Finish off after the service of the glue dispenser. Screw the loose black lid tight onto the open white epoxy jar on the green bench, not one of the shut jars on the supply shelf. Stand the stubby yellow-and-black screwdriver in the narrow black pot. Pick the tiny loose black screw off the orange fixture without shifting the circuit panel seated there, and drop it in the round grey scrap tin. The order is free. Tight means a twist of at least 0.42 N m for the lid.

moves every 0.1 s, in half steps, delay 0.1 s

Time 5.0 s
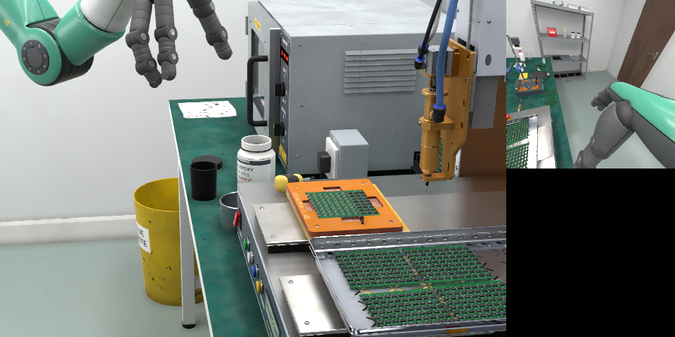C521 R481564527533592480448500414119t521486652i530630654m506630655

hold
R502504514496494497500t500506501i500494501m500494500
R507514539490484493500t500511501i500489501m500488500
R511526566483472488500t500511501i500488501m500488500
R512536587476462482500t500512500i500489500m500488500
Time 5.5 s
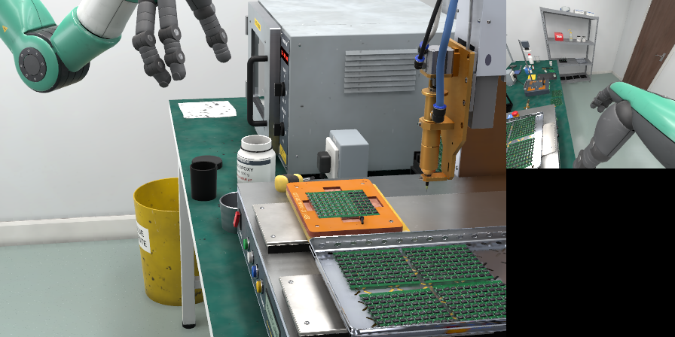C521 R482565532538590479456497410106t522495653i530621655m506622654

R510540601474456481500t500502500i500501500m500499500
R510542606472456482500t500510501i500495500m500497500
R508544607472456482500t500503500i500498500m500497500
R505546610473454484500t500504500i500497500m500495500
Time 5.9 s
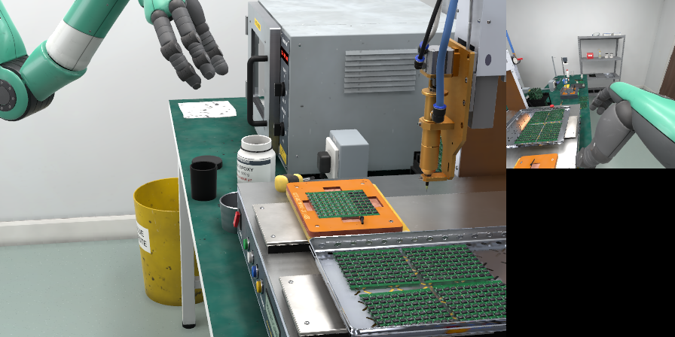C521 R485574554556579476485481403091t522504654i530614655m506616655

R503546611474454486500t500501499i500497499m500495500
R503548611473456489500i500497500
R501550610474456492500i500501500m500499500
R500550613474454497500t500514500i500493500m500495499
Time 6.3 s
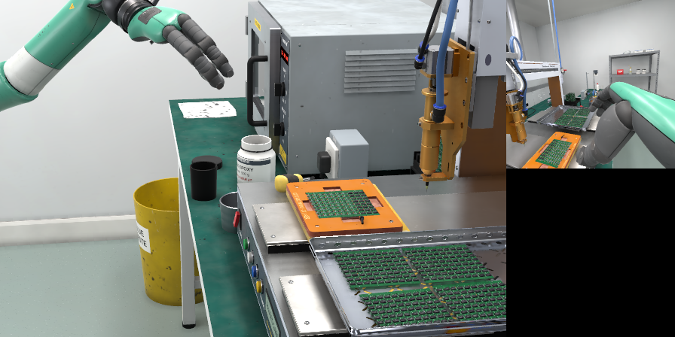C521 R486583579570569481515461409084t522506653i530610655m506610655

R499550611475456498500t500501500i500498500m500499500
R498550609476456500500t500498500
R496550610477456502500
R496550610477456502500
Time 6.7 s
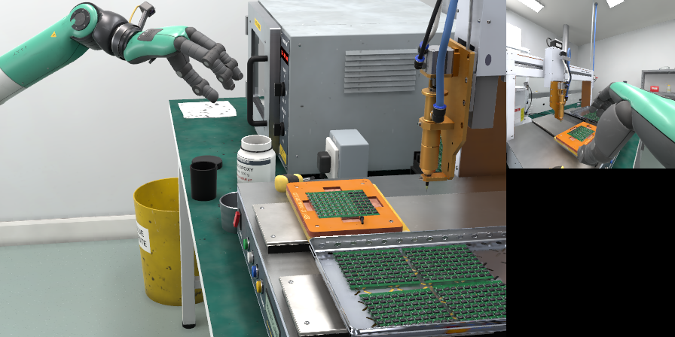C521 R486593601574567490539446425078t522510653i530608655m506608654

R495552608476456500500
R494552609476454500500
R492552610476454505500
R494552609475456512500
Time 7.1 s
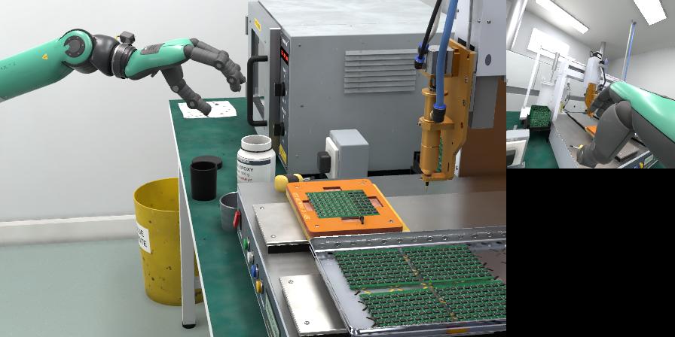C521 R484605628574567503562434457081t521507653i530609655m506609654

R495550606475456518500
R495548604476454524500
R496546601477454526500
R496544599478456528500
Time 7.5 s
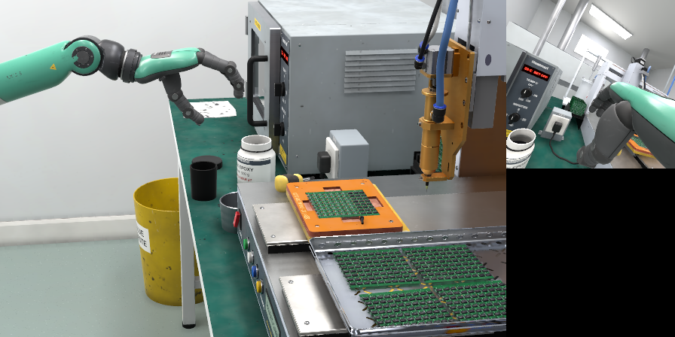C521 R482615649563577509577438489082t521507653i530609655m506609654

R494544596479456530500
R496544595479456532500
R497544592481456531500
R495544593481454531500
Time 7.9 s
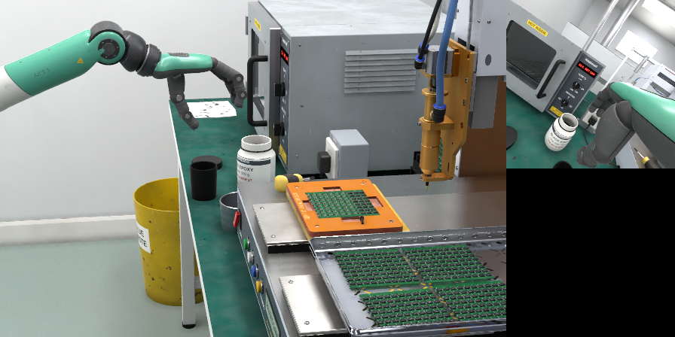C521 R480625670542590511587457525082t521507653i530609655m506609654

R495546593480454529500
R495546593482454528500
R493548594484452527500
R494552596486452526500
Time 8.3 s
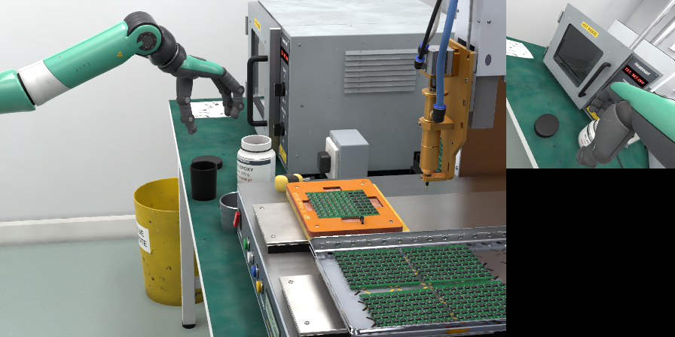C521 R478635690519598507579481558082t521507653i530609655m506609654

R493548585490458520500
R493538570493468514500
R493530552496480511500
R497522537498490505500
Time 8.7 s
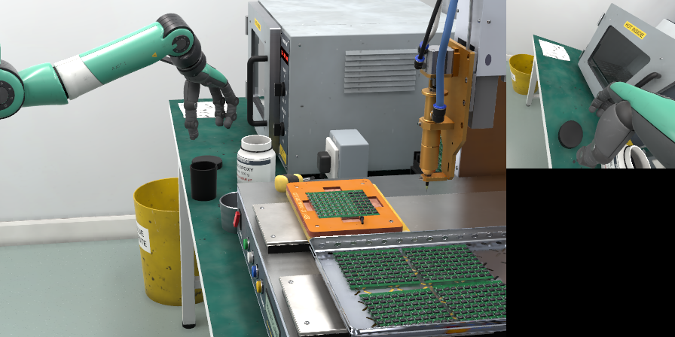C521 R475647709502600500558499581082t521507653i530609655m506609654

R499512521501496502500
R499504507
hold
hold
R500504500
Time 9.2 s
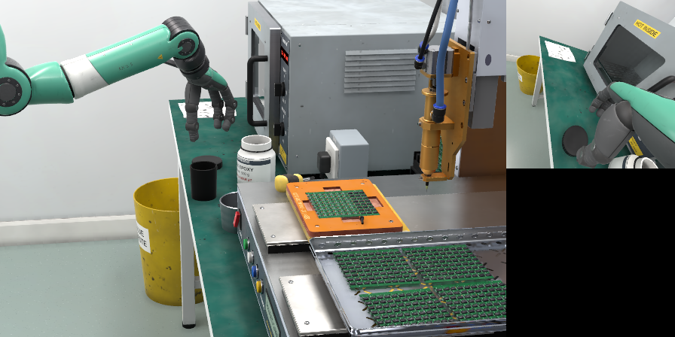C521 R474649713500600500556500583082t521507653i530609655m506609654

R499520498
R496538497
R496552495
R496556495
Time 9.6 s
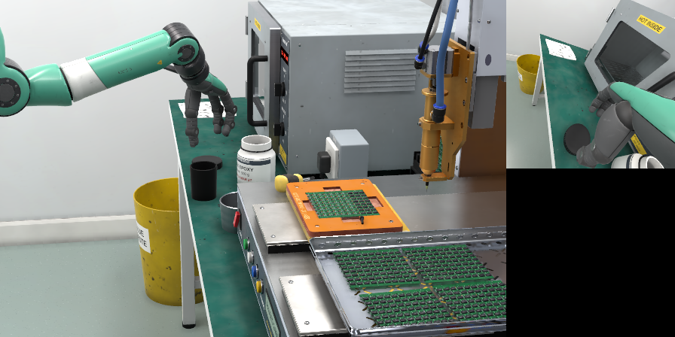C521 R474653713500600500556500583082t521507653i530609655m506609654

R496552497
R499544498
R500532500
R500522500
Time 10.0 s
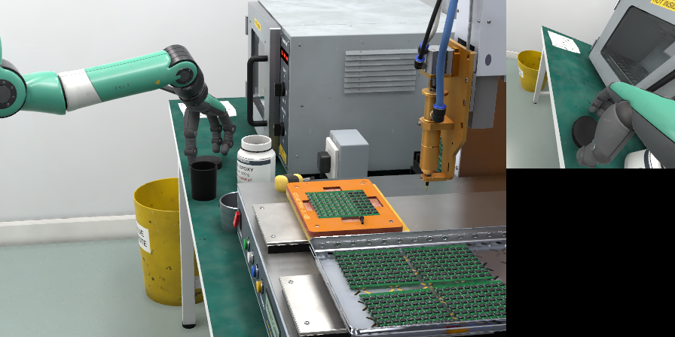C521 R473665712500600500556500583082t521507653i530609655m506609654

R500512500
R500508500
hold
hold
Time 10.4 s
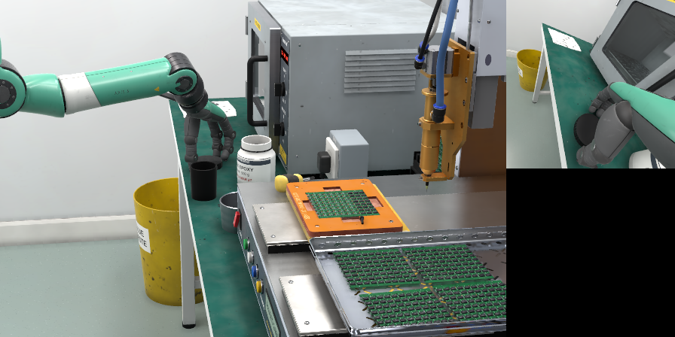C521 R474668713500600501556499583081t521507653i530608655m506608654

Rt500504500i500498499m500498500
Rt500506500i500496500m500495500
Ri500495500
Rt500506500i500494500
Rt500506500m500495500
Ri500495500m500495500
Rt500506500i500495500
Rt500506500i500495500m500495500
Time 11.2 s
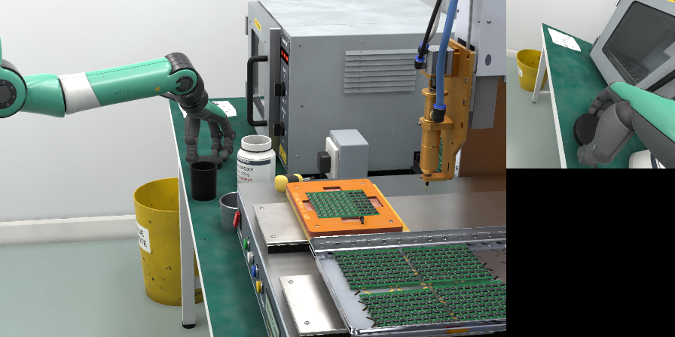C521 R474668713500600500556500583073t521510653i530602654m506604654

Rt500506500m500495500
Ri500495500m500495500
Rt500506500m500495500
Rt500501500i500495500m499500500
Ri500495500m500501500
Rt500507500i500496500m500498500
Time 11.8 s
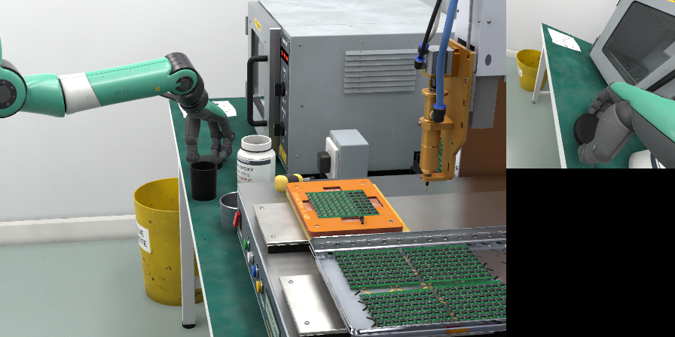C521 R474668713500600500556500583067t521512653i530600654m506598654

Rt501521498i500488499m500493499
Rt502534495i500480497m500489498
R496506497t503537493i500476496m500488497
R496496497t503537493i500475496m501486497
R498480496500496500500i499475496
R503446492500478500500
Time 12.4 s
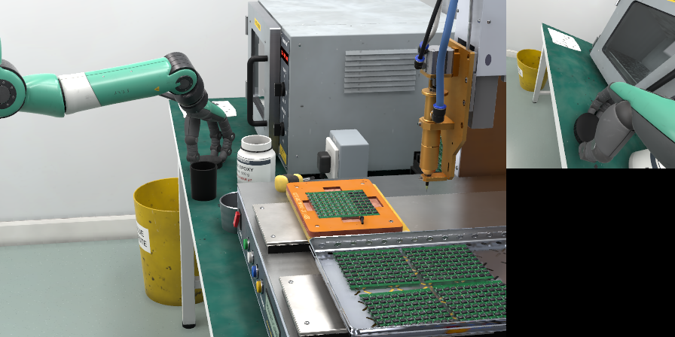C521 R473667712500600500556500583062t521516653i530599654m506598654

R510418484500458500500m500487497
R517410474500450500500
R524412467498448501500
R532418459499448503500
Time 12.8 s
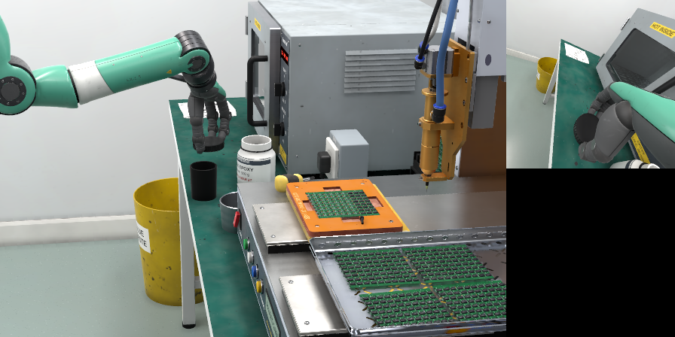C521 R475652709501600501532499595062t521515653i530598654m506597654

R538424454499448503500
R546434448499448503500
R553442444499448503500
R561454443498450501500
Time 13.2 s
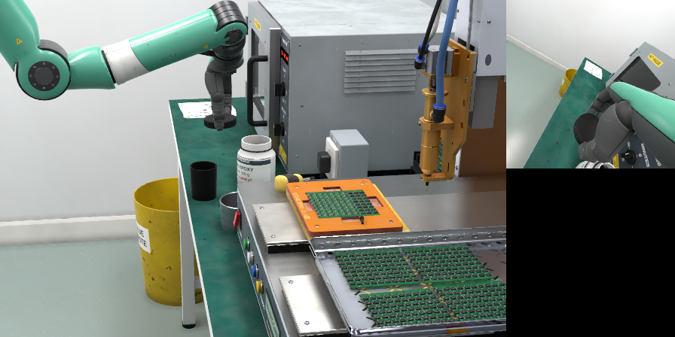C521 R483636699501600501493500600062t521515653i530598654m505597654

R565466445498452501500
R560480454498460501500
R548492466498470501500
R535500479498484501500
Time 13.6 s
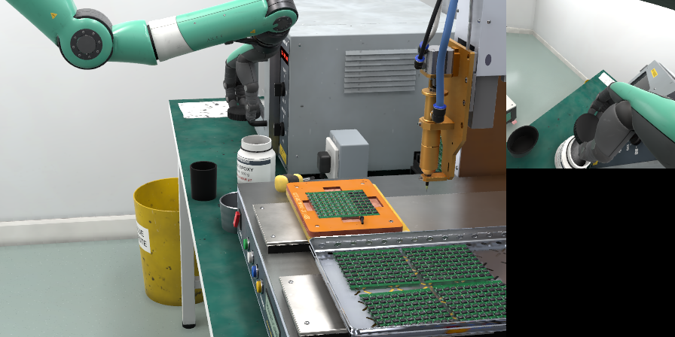C521 R495629688500600501462499593062t521515653i530598654m505597654

R523502487
R510502493
R504500498499500498500
hold
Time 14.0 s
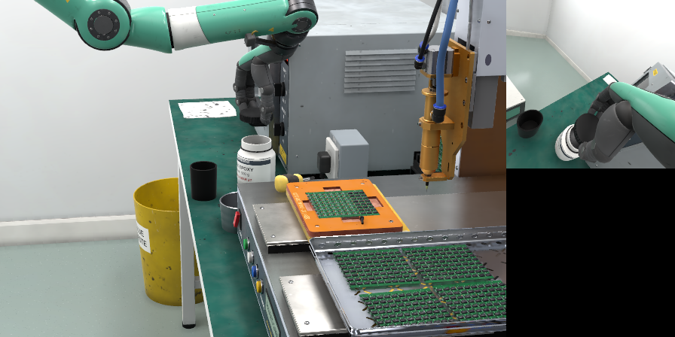C521 R502629684499600500453500588062t521515653i530598654m505597654

hold
R501518502
R500538504
R500544504
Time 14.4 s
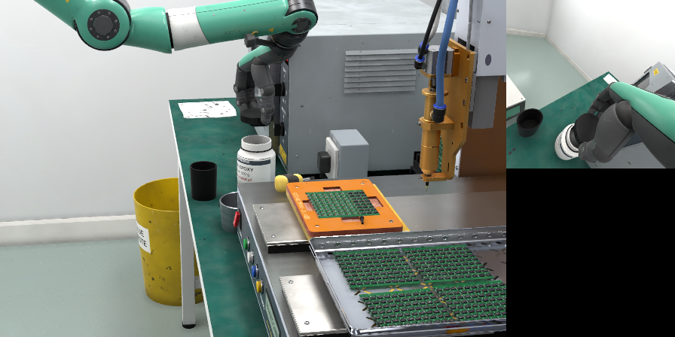C521 R502631684500600500453500588062t521515653i530598654m505597654

R500542504
R501536502
R500530500
R500522500
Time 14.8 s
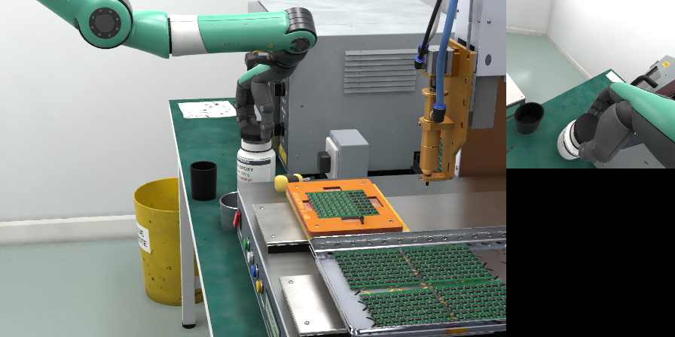C521 R502640685500600500452500588062t521515653i530598654m505597654

R500520500
R500516500
R500512500
R498514501t502538493
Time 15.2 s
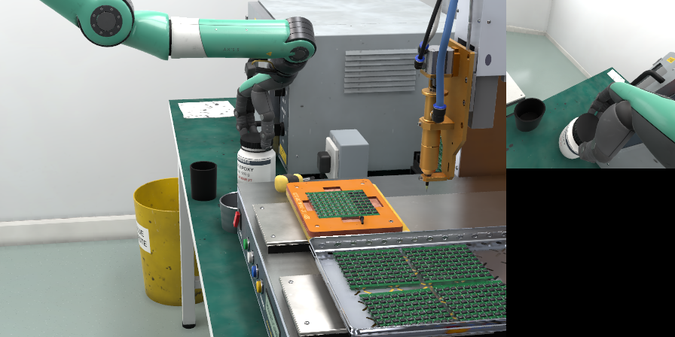C521 R502644685500600500453500588062t522515653i530598654m505596654

hold
hold
R498512501500512500500
R498512501500526500500
R498512501500532500500
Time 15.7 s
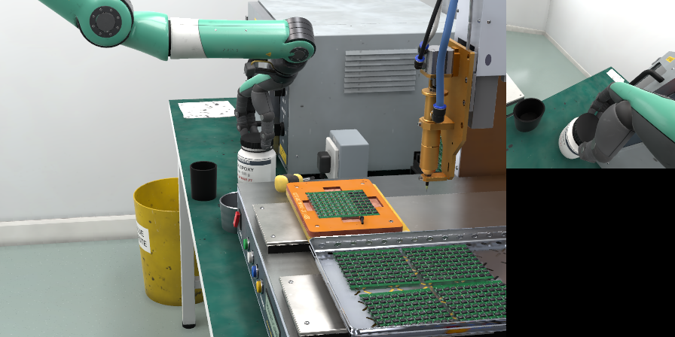C521 R502644685500600500456500590062t522515653i530598654m505596654

R498512501500536500500
R498512501500536500500
R498512501500534500500
R498504501500524500500
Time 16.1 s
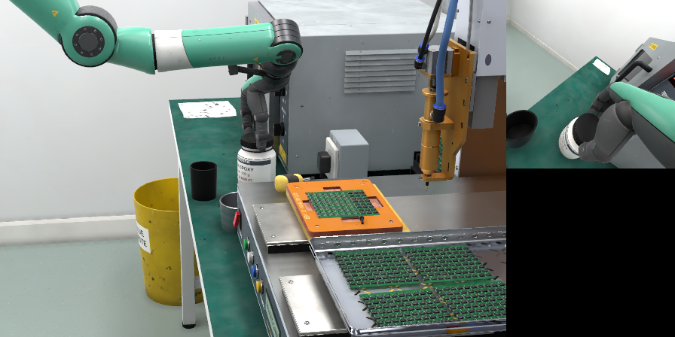C521 R502644685500600500477500597062t521515653i530598654m505596654

R497498499500516500500
R495498494
R492498488
R488500484
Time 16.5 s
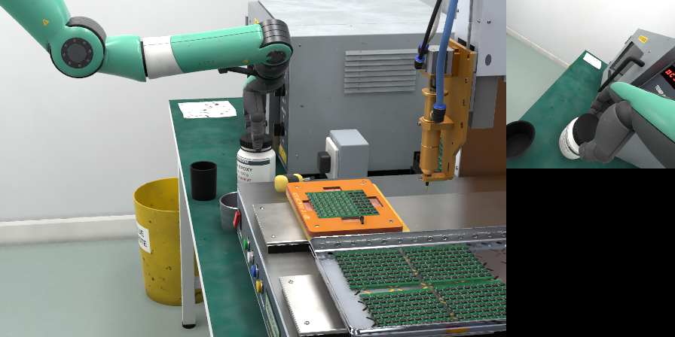C521 R502644685500600500492500600062t521515653i530598654m505597654

R484500479
R482502480
R484502481
R486504484
